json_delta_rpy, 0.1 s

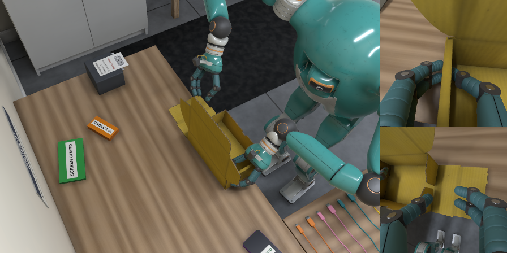R 493 -194 108, 52 33 -79, 15 -94 -30, 34, tips 0 -26 146, 12 25 146, -12 25 147. L 586 102 31, 80 1 -60, -1 -100 -2, 4, tips 0 15 143, 12 -7 145, -12 -7 146. Base. Camera 1042 440 1199, -33 -43 -84, -81 59 2

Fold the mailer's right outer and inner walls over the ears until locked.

{"right": {"position": {"x": -6.7, "y": -11.0, "z": -3.6}, "rotation": {"roll": 3.0, "pitch": 0.5, "yaw": 1.6}}, "left": {"grip": 0.00}}
